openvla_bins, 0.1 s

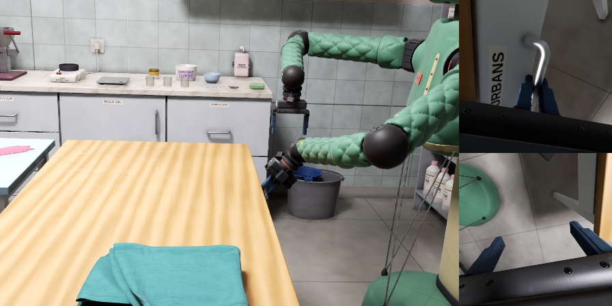R 229 -84 2076, -4 96 28, -100 -2 -8, 110. L 118 141 1928, -66 72 18, 75 63 23, 12. Base. Camera 1375, 4 -96 -28

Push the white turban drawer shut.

128 128 128 128 128 128 255 126 128 128 128 128 128 0 128 128 128
